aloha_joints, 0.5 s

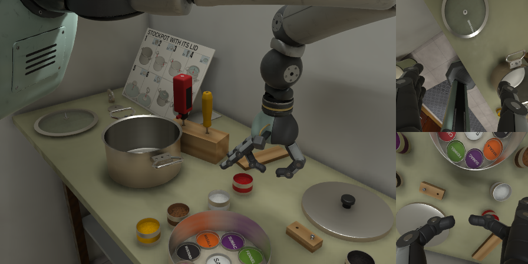R joints 102 80 -127 122 -68 -12 46, 352 -408 130, -1 -1 -100, 11 99 -1, 21, tips 0 -20 129, 23 98 133, 0 18 130, -23 101 131. L joints 125 48 -125 125 -71 14 -83, 441 247 293, 0 1 -100, 41 -91 -1, 126, tips 0 76 145, 23 -74 147, 0 -74 147, -23 -74 147. Torso joints 890. Base. Camera -328 -488 588, 83 30 -47, 34 -94 0
[2.182, 0.830, -2.184, 2.177, -1.239, 0.244, -1.457, 1.00, 0.000, 0.076, 0.145, 0.023, -0.074, 0.147, 0.000, -0.074, 0.147, -0.023, -0.074, 0.147, 1.774, 1.398, -2.217, 2.137, -1.182, -0.207, 0.799, 0.16, 0.000, -0.020, 0.129, 0.023, 0.098, 0.133, 0.000, 0.018, 0.130, -0.023, 0.101, 0.131, 0.890, 0.000, 0.000, 0.000]

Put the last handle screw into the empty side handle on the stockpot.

[2.180, 0.827, -2.185, 2.174, -1.239, 0.244, -1.458, 1.00, 0.000, 0.076, 0.145, 0.023, -0.074, 0.147, 0.000, -0.074, 0.147, -0.023, -0.074, 0.147, 1.670, 1.595, -2.240, 1.945, -1.046, -0.209, 0.602, 0.16, 0.000, -0.020, 0.129, 0.023, 0.104, 0.127, 0.000, 0.018, 0.130, -0.023, 0.103, 0.128, 0.891, 0.000, 0.000, 0.000]
